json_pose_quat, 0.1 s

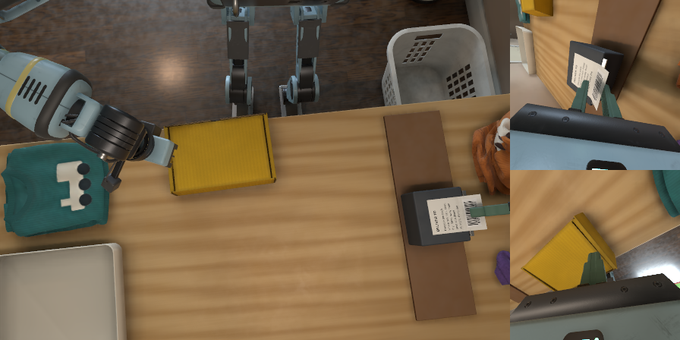R 394 -262 129, -1 13 -99, -32 -94 -12, 0. L 527 413 104, 7 -70 -71, -6 70 -71, 24. Base. Camera 552 -72 942, -15 1 -99, 2 100 0
{"right": {"position": [0.394, -0.262, 0.129], "rotation": [0.065, -0.985, 0.162, 0.014], "gripper": 0.000}, "left": {"position": [0.527, 0.413, 0.104], "rotation": [0.020, -0.039, 0.923, -0.382], "gripper": 0.024}, "base": [0.000, 0.000, 0.000]}

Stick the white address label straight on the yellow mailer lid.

{"left": {"position": [0.527, 0.412, 0.104], "rotation": [0.020, -0.039, 0.923, -0.383], "gripper": 0.022}}
